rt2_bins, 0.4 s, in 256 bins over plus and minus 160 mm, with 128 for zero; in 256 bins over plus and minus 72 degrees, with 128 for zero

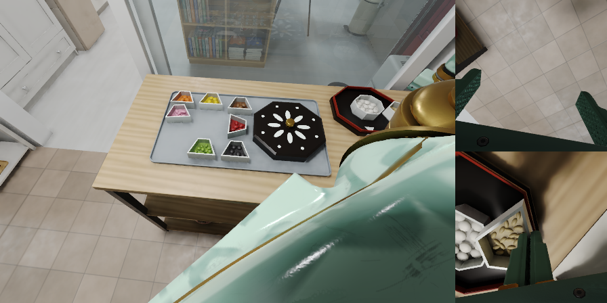R 95 -757 85, 0 0 -100, -100 2 0, 2. L 342 384 121, 0 0 -100, 0 100 0, 110. Base. Camera 138 -45 549, 40 -34 -85, -65 -76 0

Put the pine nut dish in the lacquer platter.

0 128 128 125 128 128 128 255 128 128 128 128 128 128 0 128 128 128
